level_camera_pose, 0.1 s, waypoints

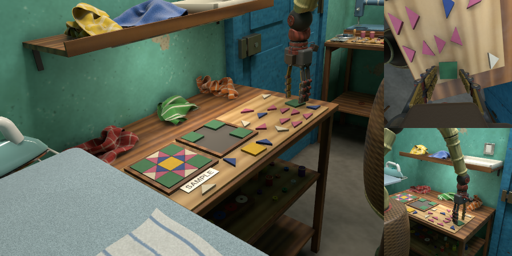R 357 464 1200, 0 100 0, -53 0 85, 63. Camera 1273, -4 43 90, 100 9 0
R589616550500600500447500585063

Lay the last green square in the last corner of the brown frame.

R589618550500600500447500585063
